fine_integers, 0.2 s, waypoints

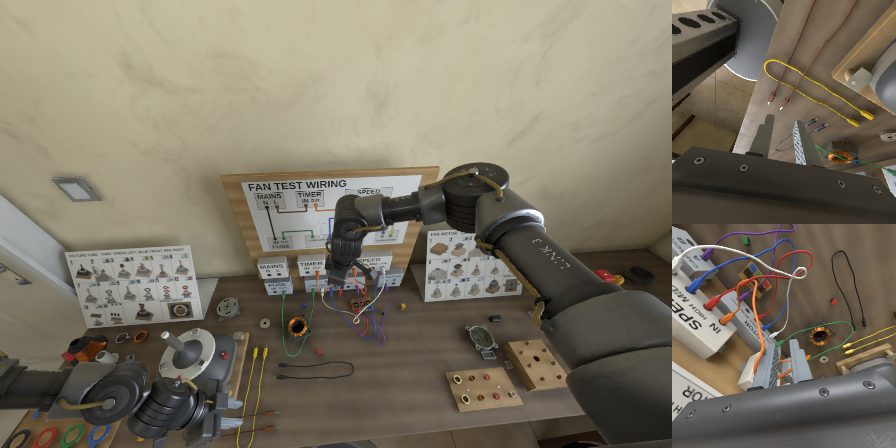R 534 -43 259, 13 8 -99, -93 35 -9, 17. L 256 240 119, 4 -42 -90, 97 25 -7, 28. Base. Camera 134 -6 860, 74 -6 -67, -7 -100 0
53354,-4272,25901,-17110,24514,-85,1738,25606,23962,11945,17042,22311,-4633,2769,0,0,0

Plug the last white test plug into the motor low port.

53098,-3883,25678,-20162,22023,-107,1738,25691,23926,11966,17025,22284,-4664,2769,0,0,-4
